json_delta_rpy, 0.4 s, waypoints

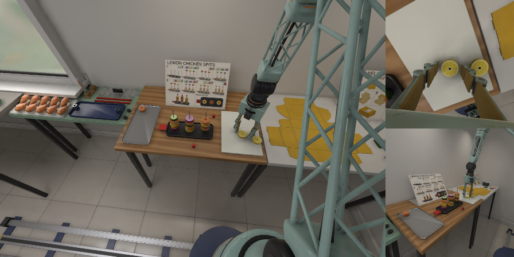R 658 -20 37, 0 0 -100, -53 -85 0, 70. Camera 56 218 786, 62 7 -78, 11 -99 0

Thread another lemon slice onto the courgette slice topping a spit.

{"arm": {"position": {"x": 0.2, "y": 0.0, "z": -0.1}, "rotation": {"roll": 0.0, "pitch": -0.1, "yaw": -0.1}, "grip": 0.27}}
